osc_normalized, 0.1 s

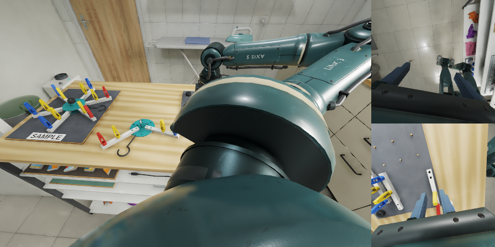R 175 -486 107, 1 0 -100, -34 94 -1, 31. L 292 320 165, 0 0 -100, 0 -100 0, 110. Base. Head -65 45. Camera 64 -74 459, 30 -64 -70, -90 -43 0

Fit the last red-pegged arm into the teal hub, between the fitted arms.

[0.000, -0.003, -0.029, 0.000, 0.000, 0.000, 0.44, 0.000, 0.000, 0.000, 0.000, 0.000, 0.000, -1.00, 0.000, 0.000, 0.000, 0.000, 0.000]
